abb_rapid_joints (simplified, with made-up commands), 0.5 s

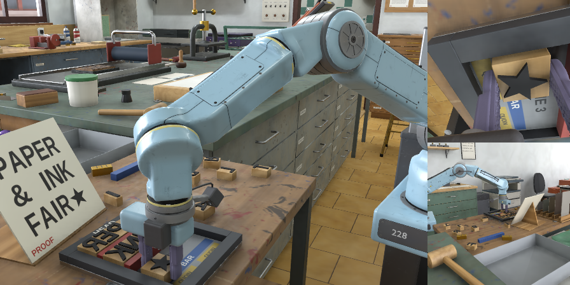R joints 27 57 12 62 -31 73 -46, 674 -243 27, -1 0 -100, 19 -98 0, 41. Torso joints 489. Base. Camera 1044 132 388, -74 -60 -30, -63 78 0
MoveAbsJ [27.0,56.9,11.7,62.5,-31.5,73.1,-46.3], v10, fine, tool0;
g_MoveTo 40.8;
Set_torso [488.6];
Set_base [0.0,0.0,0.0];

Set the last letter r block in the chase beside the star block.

MoveAbsJ [27.0,57.1,11.7,62.3,-31.5,73.0,-46.2], v10, fine, tool0;
g_MoveTo 50.9;
Set_base [-0.1,0.0,0.0];
